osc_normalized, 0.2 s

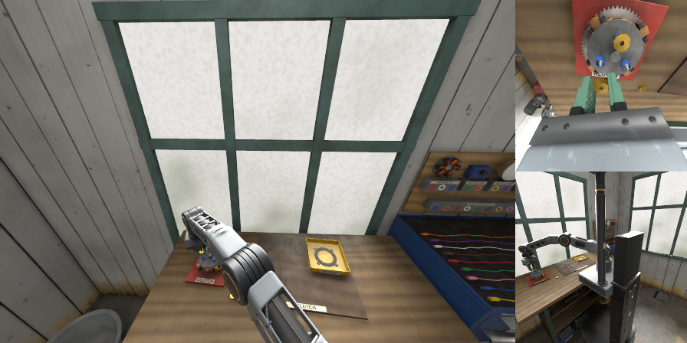R 522 429 132, 1 0 -100, 24 -97 0, 23. Base. Camera 31 170 771, 89 3 -46, 4 -100 0

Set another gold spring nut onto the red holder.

[0.055, 0.011, -0.069, -0.002, 0.002, 0.320, 0.99, 0.000, 0.000, 0.000]
